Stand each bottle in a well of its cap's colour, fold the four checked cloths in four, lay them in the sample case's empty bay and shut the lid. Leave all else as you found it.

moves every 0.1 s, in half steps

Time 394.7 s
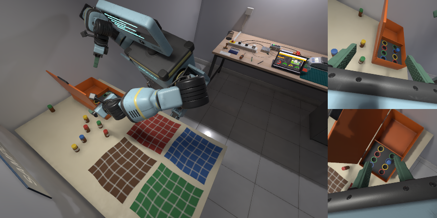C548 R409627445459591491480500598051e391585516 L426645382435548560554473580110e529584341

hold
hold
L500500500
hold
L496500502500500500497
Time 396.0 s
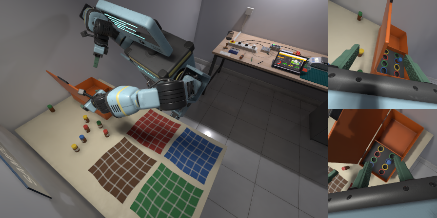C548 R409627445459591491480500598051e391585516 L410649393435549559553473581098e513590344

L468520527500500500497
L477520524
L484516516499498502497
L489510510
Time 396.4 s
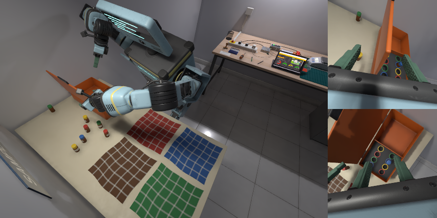C548 R409628445459591491480500598051e391585516 L404653398435549558552474581092e506594345

L497504505500500500497
hold
L501500498500500500497
hold
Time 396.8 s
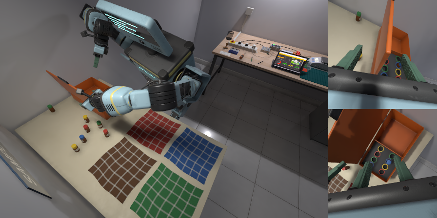C548 R409627445459591491480500598051e391585516 L403654398435549558552473581086e505594346

L500500500500500500497
hold
L500500500500500500497
hold
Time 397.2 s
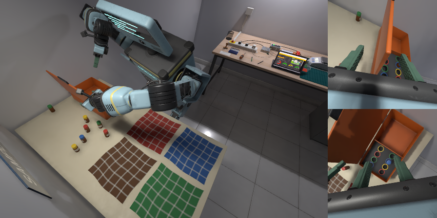C548 R409627445459591491480500598051e391585516 L403654399435549558552473581080e505594346

L500500500500500500497
hold
L500500500500500500497
hold
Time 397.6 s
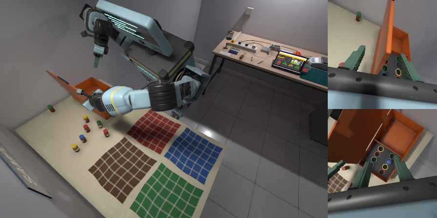C548 R409627445459591491480500598051e391585516 L403654399435549558552473581074e505594346

L500500500500500500497
hold
L500500500500500500497
hold
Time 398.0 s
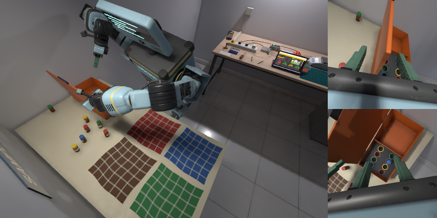C548 R409627445459591491480500598051e391585516 L403654399435549558552473581068e505594346

L500500500500500500497
hold
L500500500500500500497
hold
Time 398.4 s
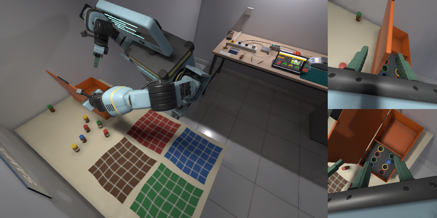C548 R409627445459591491480500598051e391585516 L403654399435549558552473581062e505594346

L500500500500500500497
hold
L500500500500500500497
hold
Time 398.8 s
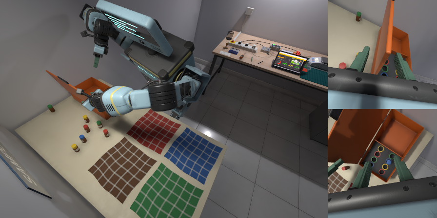C548 R409627445459591491480500598051e391585516 L403654399435549558552473581056e505594346

L500500500500500500497
hold
L500500500500500500497
hold
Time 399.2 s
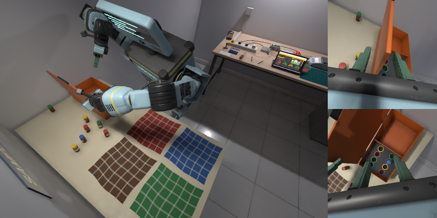C548 R409627445459591491480500598051e391585516 L403654399435549558552473581050e505594346

L500500500500500500497
hold
L500500500500500500497
hold
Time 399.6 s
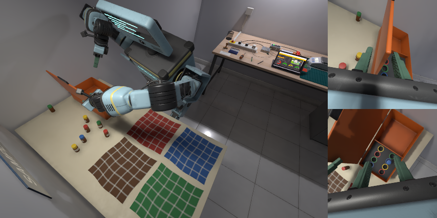C548 R409627445459591491480500598051e391585516 L403654399435549558552473581044e505594346

L500500500500500500497
hold
L500500500500500500497
hold
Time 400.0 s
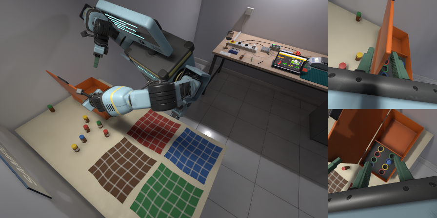C548 R409627445459591491480500598051e391585516 L403654399435549558552473581038e505594346

L500500500500500500497
hold
L500500500500500500497
hold
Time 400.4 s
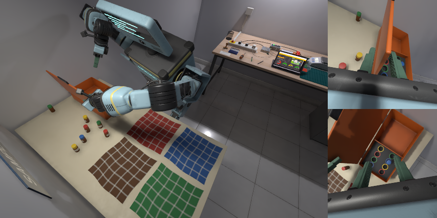C548 R409627445459591491480500598051e391585516 L403654399435549558552473581032e505594346

L500500500500500500497
hold
L500500500500500500497
hold
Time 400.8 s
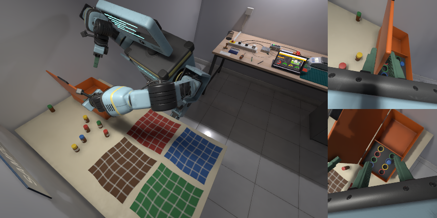C548 R409627445459591491480500598051e391585516 L403654399435549558552473581026e505594346

L500500500500500500497
hold
L500500500500500500497
hold
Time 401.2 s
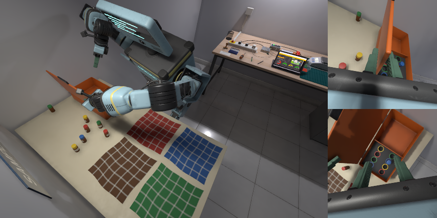C548 R409627445459591491480500598051e391585516 L403654399435549558552473581020e505594346

L500500500500500500497
hold
L500500500500500500497
hold
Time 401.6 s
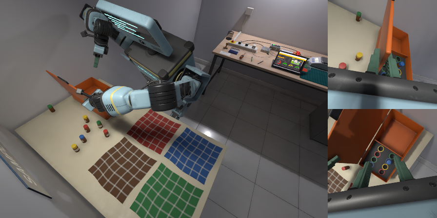C548 R409627445459591491480500598051e391585516 L403654399435549558552473581014e505594346

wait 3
L501500503499500502500
L504500505496500502500
L505498508495500504500
L505496508492500505500
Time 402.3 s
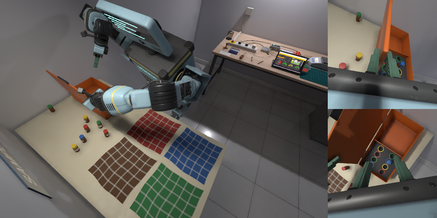C548 R409627445459591491480500598051e391585516 L404653399434549557553476581014e506594345

L507496509492500505500
L507496509492500505500
L507498509492500505500
L504498509492500505500
